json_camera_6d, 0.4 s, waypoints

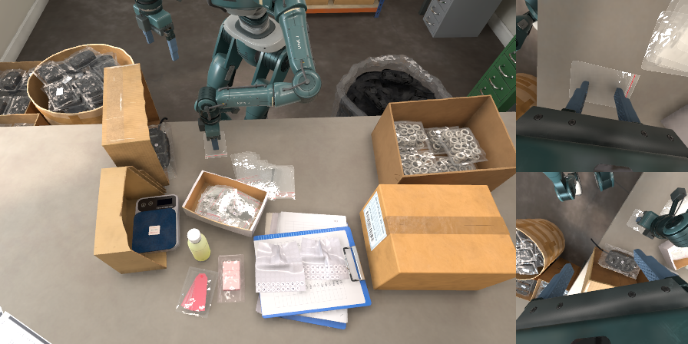R -293 -382 956, -1 53 85, 74 57 -35, 110. L -156 -114 1138, -1 52 85, 16 84 -52, 47. Camera 928, 1 -53 -85
{"right": {"position": [-0.293, -0.382, 0.956], "rotation": [0.672, -0.624, 0.399, 0.741, 0.574, -0.350], "gripper": 0.110}, "left": {"position": [-0.156, -0.114, 1.138], "rotation": [0.988, -0.127, 0.090, 0.155, 0.842, -0.516], "gripper": 0.047}}

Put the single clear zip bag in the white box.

{"right": {"position": [-0.293, -0.382, 0.956], "rotation": [0.672, -0.624, 0.399, 0.741, 0.574, -0.350], "gripper": 0.110}, "left": {"position": [-0.157, -0.108, 1.150], "rotation": [0.989, -0.120, 0.086, 0.147, 0.843, -0.517], "gripper": 0.047}}
